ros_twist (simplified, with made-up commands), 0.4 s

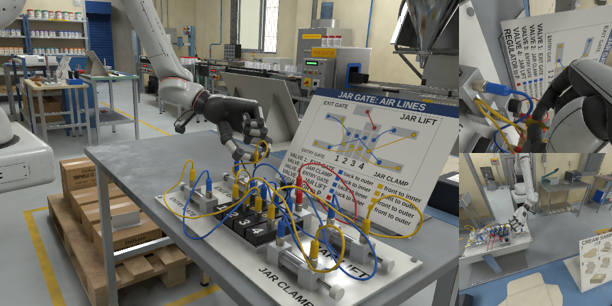R 606 -256 117, -17 -80 -57, 98 -22 1, 0, tips 25 52 154, 26 79 156, 9 65 87, -15 61 78, -32 60 71. Base. Camera -2 -849 390, 63 72 -29, 76 -65 2

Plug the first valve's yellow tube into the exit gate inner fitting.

twist: {linear: {x: 0.001, y: 0.001, z: -0.062}, angular: {x: -0.14, y: 0.00, z: 0.02}}
gripper: {position: 0.000}
thumb: {thumb_x: -0.003, thumb_y: 0.009, thumb_z: -0.002}
index: {index_x: 0.000, index_y: -0.010, index_z: -0.005}
middle: {middle_x: 0.000, middle_y: -0.002, middle_z: 0.004}
ring: {ring_x: 0.001, ring_y: -0.001, ring_z: 0.005}
little: {little_x: 0.001, little_y: -0.002, little_z: 0.003}
cmd_vel: {linear: {x: 0.000, y: 0.000}, angular: {z: 0.000}}
